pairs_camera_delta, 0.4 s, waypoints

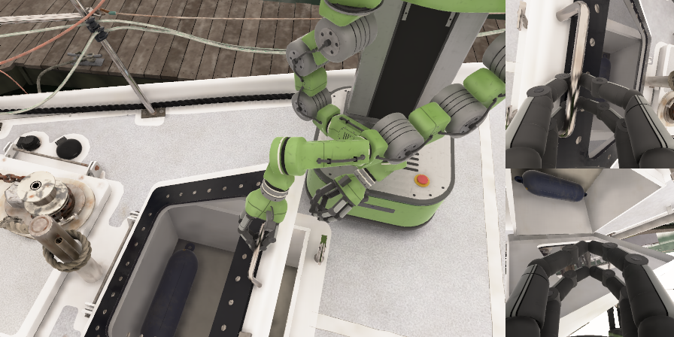R 186 128 1149, -75 63 22, 33 63 -70, 0, tips 18 -8 146, 18 5 146, -18 6 146, -18 -7 146. L -5 171 965, -32 78 53, -95 -28 -17, 0, tips 19 -6 140, 18 -13 148, -18 -11 147, -18 -2 142. Camera 1315, -1 -57 -82

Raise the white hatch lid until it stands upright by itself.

R: position x=-34 y=+13 z=-17 rotation rx=+0.7 ry=+4.9 rz=+6.7 thumb thumb_x=+0 thumb_y=+2 thumb_z=-1 index index_x=+0 index_y=-4 index_z=-1 middle middle_x=+0 middle_y=-3 middle_z=-1 ring ring_x=+0 ring_y=+3 ring_z=-2 | L: position x=-15 y=-16 z=-17 rotation rx=-0.4 ry=+1.0 rz=+0.6 grip=+1 thumb thumb_x=+0 thumb_y=-10 thumb_z=-7 index index_x=+0 index_y=+40 index_z=-25 middle middle_x=+0 middle_y=+39 middle_z=-23 ring ring_x=+0 ring_y=-22 ring_z=-15
